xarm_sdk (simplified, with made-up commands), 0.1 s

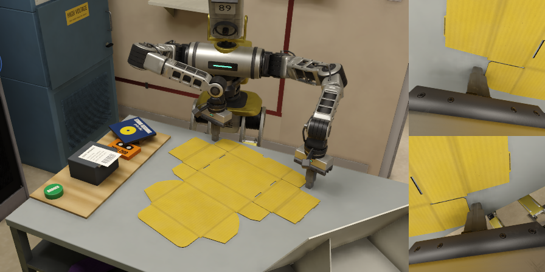R 352 22 12, 0 -1 -100, -51 -86 0, 0. L 555 372 12, 0 0 -100, -51 -86 0, 0. Camera 1773 284 933, -83 -18 -54, -22 98 1
right.set_servo_cartesian([352.2, 22.4, 12.0, 179.7, -0.3, -30.3])
right.set_gripper_position(0)
left.set_servo_cartesian([555.3, 371.6, 12.0, -179.9, 0.1, -30.6])
left.set_gripper_position(0)

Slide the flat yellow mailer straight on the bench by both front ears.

right.set_servo_cartesian([355.1, 28.0, 11.0, 179.7, -0.3, -30.9])
left.set_servo_cartesian([552.0, 364.4, 11.0, -180.2, 0.2, -30.7])
